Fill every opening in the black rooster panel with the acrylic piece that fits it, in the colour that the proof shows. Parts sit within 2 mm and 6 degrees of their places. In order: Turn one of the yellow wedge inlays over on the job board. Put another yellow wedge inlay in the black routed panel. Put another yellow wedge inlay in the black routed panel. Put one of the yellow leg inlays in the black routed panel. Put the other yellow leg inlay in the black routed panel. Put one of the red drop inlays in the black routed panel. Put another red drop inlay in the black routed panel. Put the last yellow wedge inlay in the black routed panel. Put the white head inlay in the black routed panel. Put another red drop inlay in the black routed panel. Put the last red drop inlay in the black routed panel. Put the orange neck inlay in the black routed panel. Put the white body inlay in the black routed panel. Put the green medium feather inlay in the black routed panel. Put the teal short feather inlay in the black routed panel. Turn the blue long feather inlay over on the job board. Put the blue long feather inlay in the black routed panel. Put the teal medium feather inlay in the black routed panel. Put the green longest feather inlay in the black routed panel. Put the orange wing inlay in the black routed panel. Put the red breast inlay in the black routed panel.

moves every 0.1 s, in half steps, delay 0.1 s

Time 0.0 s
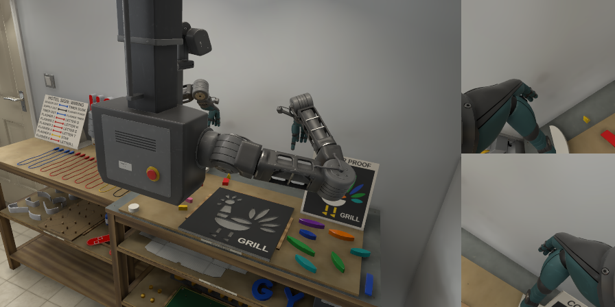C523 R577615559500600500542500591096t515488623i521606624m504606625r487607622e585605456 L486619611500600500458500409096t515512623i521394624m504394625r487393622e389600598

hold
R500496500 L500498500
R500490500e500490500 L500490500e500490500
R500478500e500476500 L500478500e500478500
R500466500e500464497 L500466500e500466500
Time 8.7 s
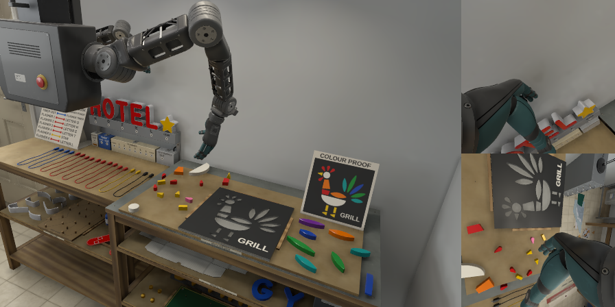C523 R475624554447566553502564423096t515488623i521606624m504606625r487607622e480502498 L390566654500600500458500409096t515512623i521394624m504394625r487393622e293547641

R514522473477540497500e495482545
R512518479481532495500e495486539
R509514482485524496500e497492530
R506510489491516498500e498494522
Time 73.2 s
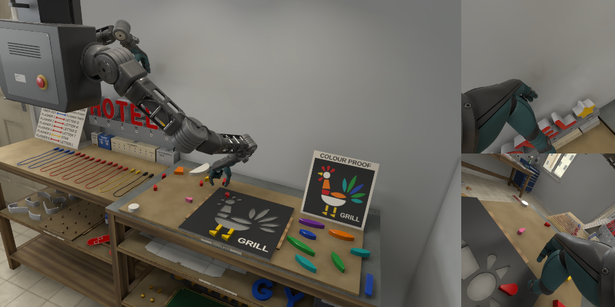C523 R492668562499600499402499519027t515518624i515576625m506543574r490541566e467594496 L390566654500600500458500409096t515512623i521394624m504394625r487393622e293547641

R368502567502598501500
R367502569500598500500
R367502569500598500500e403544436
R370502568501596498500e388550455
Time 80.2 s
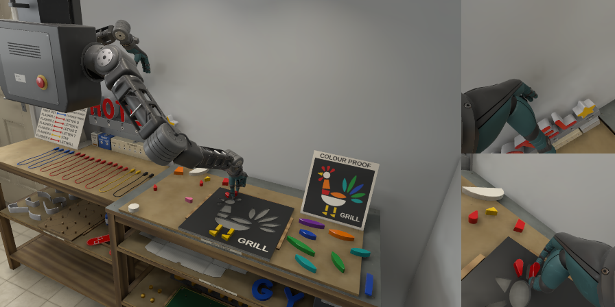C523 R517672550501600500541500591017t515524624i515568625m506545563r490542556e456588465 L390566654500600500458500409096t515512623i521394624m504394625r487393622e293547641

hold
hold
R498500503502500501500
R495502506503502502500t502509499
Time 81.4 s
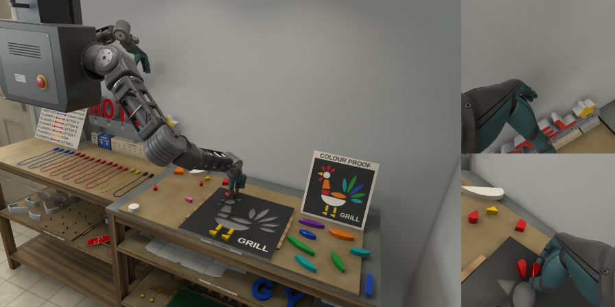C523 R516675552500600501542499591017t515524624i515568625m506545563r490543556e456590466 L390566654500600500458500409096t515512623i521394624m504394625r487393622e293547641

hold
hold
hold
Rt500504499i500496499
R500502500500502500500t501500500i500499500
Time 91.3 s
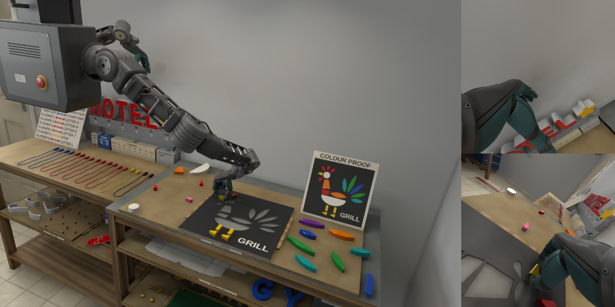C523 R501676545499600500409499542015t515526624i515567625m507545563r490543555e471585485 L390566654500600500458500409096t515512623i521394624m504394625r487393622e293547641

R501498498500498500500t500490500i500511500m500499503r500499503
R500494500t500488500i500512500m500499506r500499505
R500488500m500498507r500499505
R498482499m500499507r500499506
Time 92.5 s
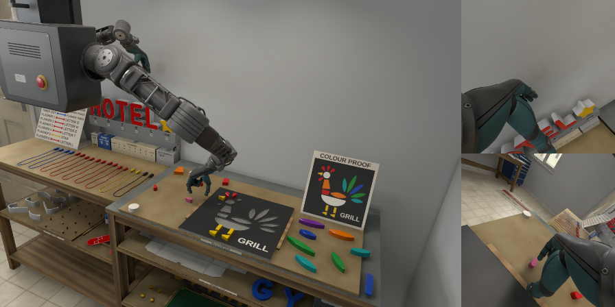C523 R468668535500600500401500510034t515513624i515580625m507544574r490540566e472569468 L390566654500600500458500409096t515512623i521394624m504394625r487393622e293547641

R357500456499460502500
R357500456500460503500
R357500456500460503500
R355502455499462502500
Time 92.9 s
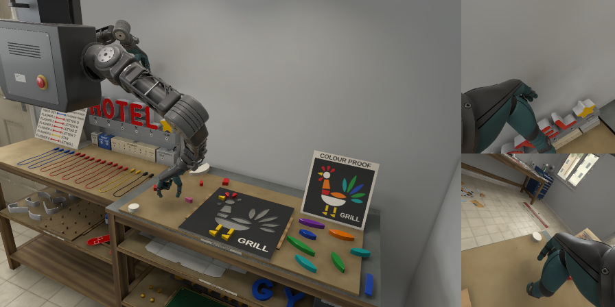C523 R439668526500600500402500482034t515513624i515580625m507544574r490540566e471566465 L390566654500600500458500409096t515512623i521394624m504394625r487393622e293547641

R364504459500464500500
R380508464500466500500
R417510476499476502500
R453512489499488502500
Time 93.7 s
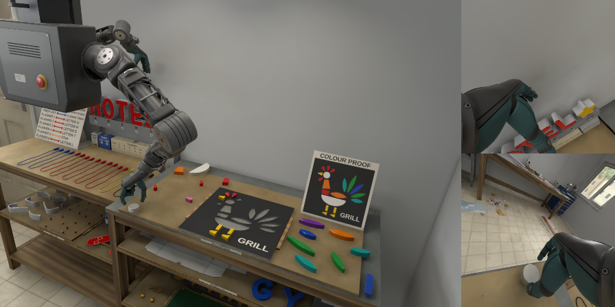C523 R412672518500600500409500459034t515513624i515581625m507544574r490540566e464577463 L390566654500600500458500409096t515512623i521394624m504394625r487393622e293547641

hold
hold
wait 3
R502508501500496500500t500504500i500496500
R502516501502492501500t500508500i500492500m500500498r500500498
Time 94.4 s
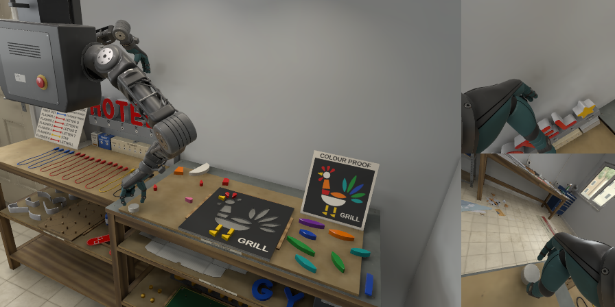C523 R413672518500600500409500458034t515513624i515580625m507544574r490540566e464578464 L390566654500600500458500409096t515512623i521394624m504394625r487393622e293547641

R500520503502492501500t500501500i500499500m500500501r500500501
R500518500i500503500r500500501
R500514500
R501510498
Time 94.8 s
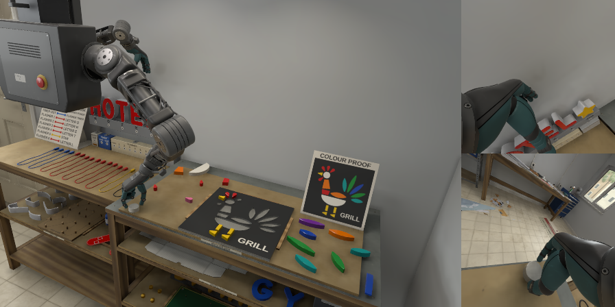C523 R413676518499600501411500455031t515516624i515578625m507544574r490540566e462581464 L390566654500600500458500409096t515512623i521394624m504394625r487393622e293547641

hold
hold
hold
Rt500505500i500495500
hold
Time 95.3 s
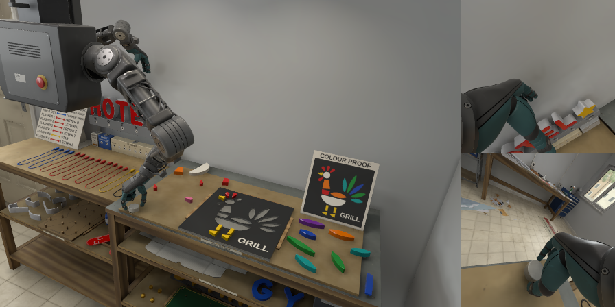C523 R413677518499600501411500455032t515515624i515579625m507544575r490540566e462581464 L390566654500600500458500409096t515512623i521394624m504394625r487393622e293547641

Ri500495500
Rt500504500i500496500
Ri500496500
Rt500501500i500498500m500500499
Rt501505499i501494499m500500497r500500498
Rt501509498i501491498r500500497
Rm500500497r500500497
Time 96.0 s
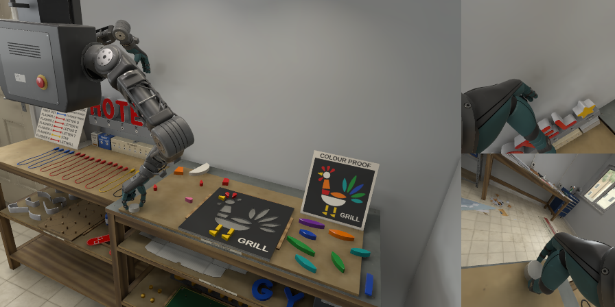C523 R413677518499600501411500455024t515520624i515573625m507544573r490540565e462581464 L390566654500600500458500409096t515512623i521394624m504394625r487393622e293547641

Rt500510499i501490499m500500497r500500497
R500494500m500500497r500500497
R500484500m500500497r500500497
R504472501m500500497r500500497
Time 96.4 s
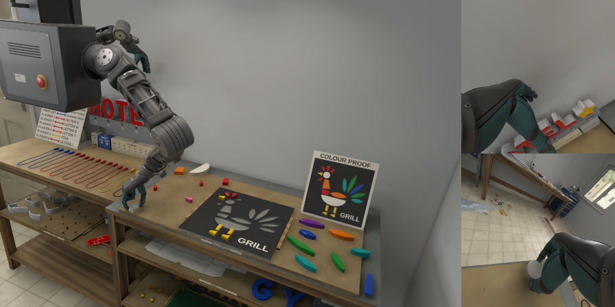C523 R413676518499600501411500455023t515520624i515573626m507544569r490540561e463580464 L390566654500600500458500409096t515512623i521394624m504394625r487393622e293547641

R512460504
R538456510500502500500m500500497r500501497e530458503
R573464517500504500500e537450511
R605476524498504499500m500500497e539450518
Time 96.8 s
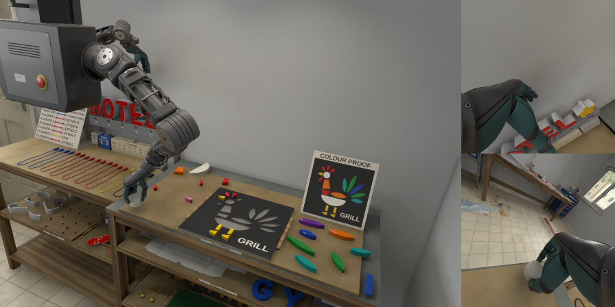C523 R418668519499600501411500455023t515520624i515573626m507544565r490541557e469572465 L390566654500600500458500409096t515512623i521394624m504394625r487393622e293547641

R629488530498504499500m500501498r500501499e535458523
R639496533500506500500
R644500534500506500500
R642500536500504500500
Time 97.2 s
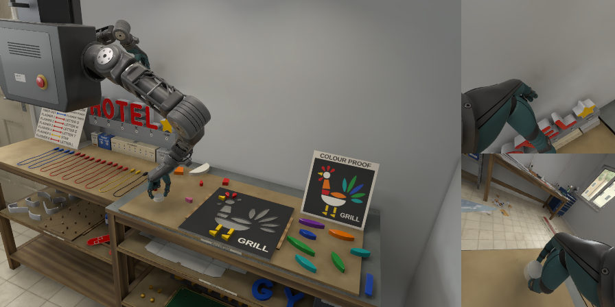C523 R444666525499600500409499458023t515520624i515573626m507545563r490542556e475566470 L390566654500600500458500409096t515512623i521394624m504394625r487393622e293547641

R641500534500504500500
R639500533500504500500
R639500533501504498500
R639500533500504497500
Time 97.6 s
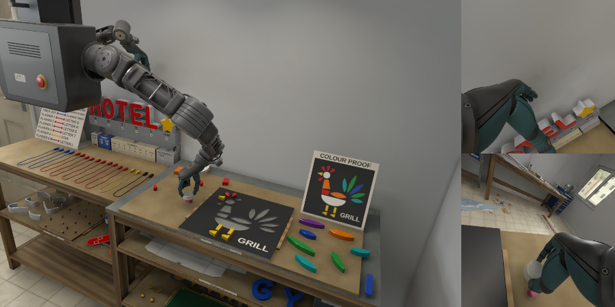C523 R473666532499600500408499461023t515520624i515573626m507545563r490542556e475572476 L390566654500600500458500409096t515512623i521394624m504394625r487393622e293547641

R639500533498504499500
R631504531498504499500
R616510530
R587518522500502497500
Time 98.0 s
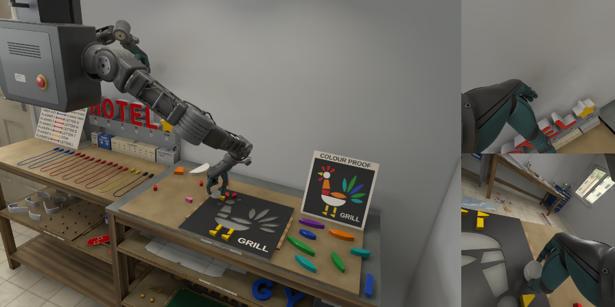C523 R498666538499600500407499464023t515520624i515573626m507545563r490542556e476579487 L390566654500600500458500409096t515512623i521394624m504394625r487393622e293547641

R553524514
R525528504
R507526501
R502520501
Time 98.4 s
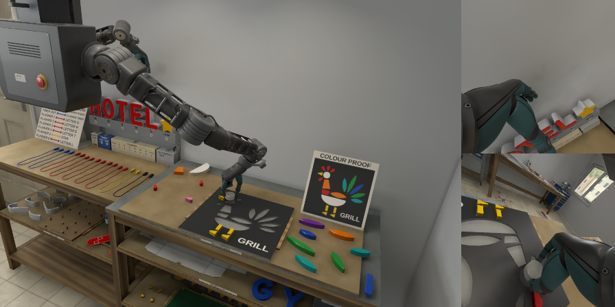C523 R511671541499600500406499465023t515520624i515573626m507545563r490542556e475585502 L390566654500600500458500409096t515512623i521394624m504394625r487393622e293547641

R500512500
R500506500
R500502500
hold
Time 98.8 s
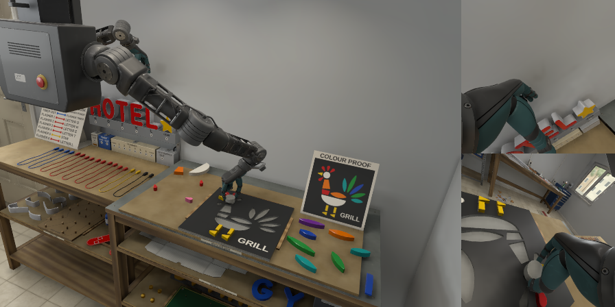C523 R511674541500600500406500465023t515520624i515573626m507545563r490542556e475586502 L390566654500600500458500409096t515512623i521394624m504394625r487393622e293547641

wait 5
R500502500
Rt502510498r500501500
R499504502
R500506500
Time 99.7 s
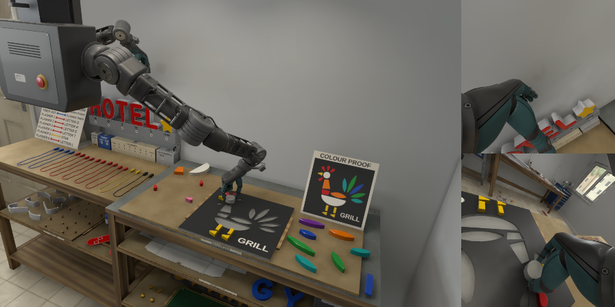C523 R511674541500600500406500465023t515521624i515573626m507545563r490543556e475586503 L390566654500600500458500409096t515512623i521394624m504394625r487393622e293547641

R500508500
R500508500
R500506500
hold
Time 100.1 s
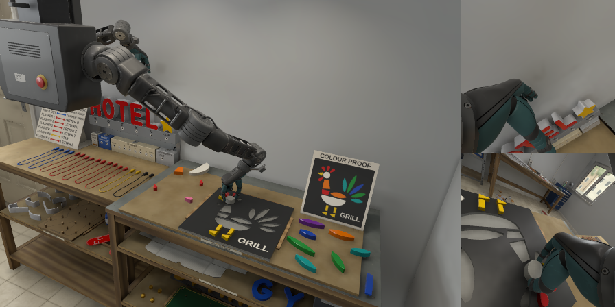C523 R511675541500600500406500465023t516521624i515573626m507545563r490543556e475586504 L390566654500600500458500409096t515512623i521394624m504394625r487393622e293547641

hold
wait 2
Rt501508499i501490498
R500502500
hold
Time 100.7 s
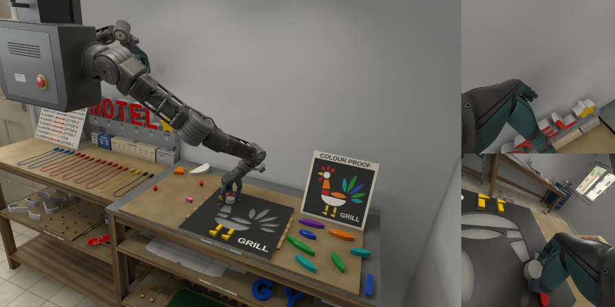C523 R511676541500600500406500465023t516521624i515573626m507545563r490543556e474586504 L390566654500600500458500409096t515512623i521394624m504394625r487393622e293547641

hold
hold
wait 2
R500496500
R500492500
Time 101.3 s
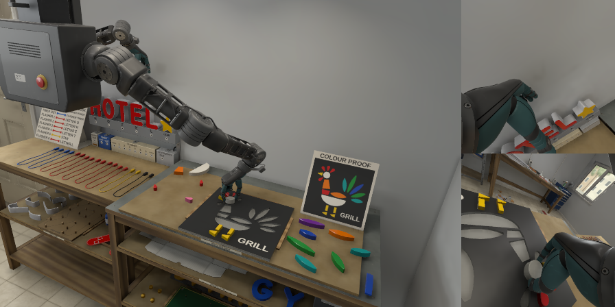C523 R511676541500600500406500465023t516521624i515573626m507545563r490543556e474586504 L390566654500600500458500409096t515512623i521394624m504394625r487393622e293547641

R500488500t500509499
R500488500
hold
hold
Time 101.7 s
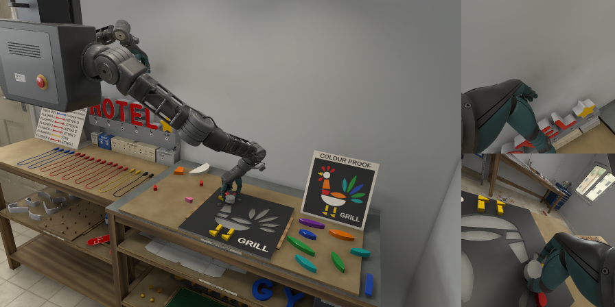C523 R511673541500600500406500465024t516520625i515573625m507545563r490543556e475586502 L390566654500600500458500409096t515512623i521394624m504394625r487393622e293547641

hold
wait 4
R500500500500498500500
R501502498503496500500
R501506498503496500500
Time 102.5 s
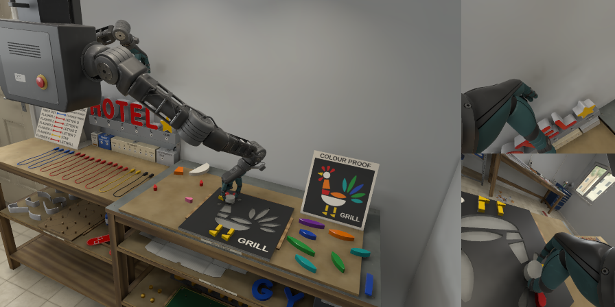C523 R511674541500600501407500464024t515520625i515573625m507545563r490543556e475586502 L390566654500600500458500409096t515512623i521394624m504394625r487393622e293547641

R500508497
R500510500
R500508500
R500506500
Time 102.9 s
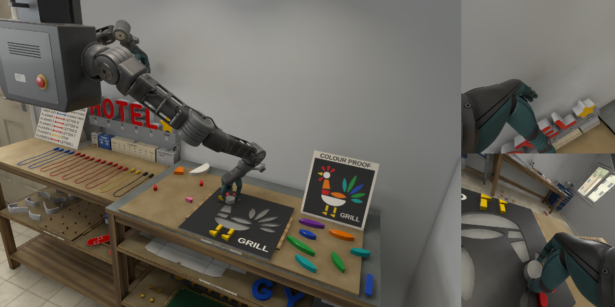C523 R511675541500600501407500463024t515520625i515573625m507545563r490543556e475586503 L390566654500600500458500409096t515512623i521394624m504394625r487393622e293547641

hold
hold
Rt499510498
hold
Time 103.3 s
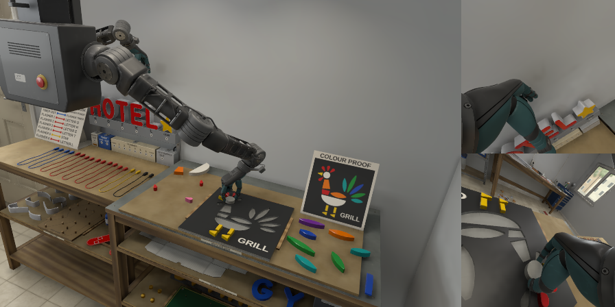C523 R511676541500600501407500463024t515520624i515573625m507545563r490543556e474586503 L390566654500600500458500409096t515512623i521394624m504394625r487393622e293547641

hold
R500500500t501505499i501495499
R500502500500502500500t501500500i500499500
R500502500500500500500t501498500i500502500
